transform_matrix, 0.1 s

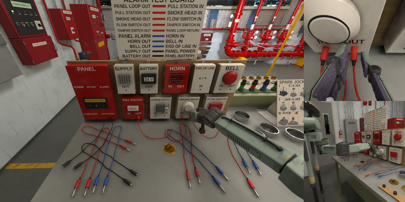R 889 -82 80, 76 20 -61, 26 -97 0, 24. Base. Camera 244 22 568, 82 20 -53, 24 -97 0
matrix: 0.592 0.257 0.764 0.889 0.158 -0.966 0.203 -0.082 0.790 0.001 -0.613 0.080; gripper: 0.024
base: 0.000 0.000 0.000

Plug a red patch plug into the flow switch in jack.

matrix: 0.628 0.128 0.768 0.853 0.082 -0.992 0.098 -0.104 0.774 0.002 -0.633 0.106
